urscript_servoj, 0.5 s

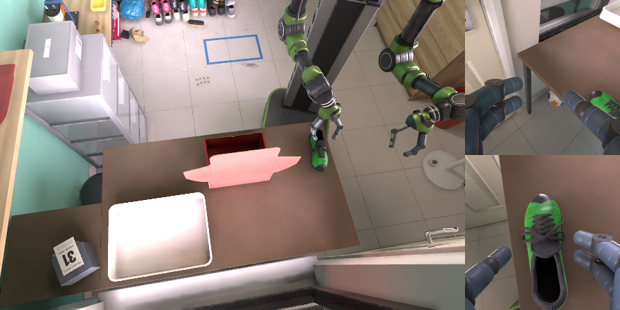R joints -25 -9 111 37 -63 82, 490 18 114, 60 14 -79, 24 -97 0, 67, tips 0 -43 145, 12 42 147, -12 41 147. L joints 30 1 115 69 -106 44, 549 268 248, 78 -31 -55, -37 -93 0, 43, tips 0 31 145, 12 -29 147, -12 -29 147. Torso joints 691. Base. Camera 1102 -293 1171, -37 -5 -93, -23 97 3
servoj([-0.4415, -0.1549, 1.9315, 0.6428, -1.0974, 1.4261]) # right
rq_move(119) # right
set_thumb([0.000, -0.043, 0.145]) # right
set_index([0.012, 0.042, 0.147]) # right
set_middle([-0.012, 0.041, 0.147]) # right
servoj([0.5159, 0.0094, 2.0030, 1.2118, -1.8414, 0.7641]) # left
rq_move(168) # left
set_thumb([0.000, 0.031, 0.145]) # left
set_index([0.012, -0.029, 0.147]) # left
set_middle([-0.012, -0.029, 0.147]) # left
set_torso([0.691])
set_base([0.000, 0.000, 0.0000])

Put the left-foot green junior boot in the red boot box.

servoj([-0.4054, -0.1083, 1.6651, 0.7572, -0.9639, 1.2142]) # right
rq_move(113) # right
set_thumb([0.000, -0.044, 0.145]) # right
set_index([0.012, 0.043, 0.147]) # right
set_middle([-0.012, 0.043, 0.146]) # right
rq_move(167) # left
set_index([0.012, -0.030, 0.147]) # left
set_middle([-0.012, -0.030, 0.147]) # left
set_base([0.000, 0.000, -0.0001])
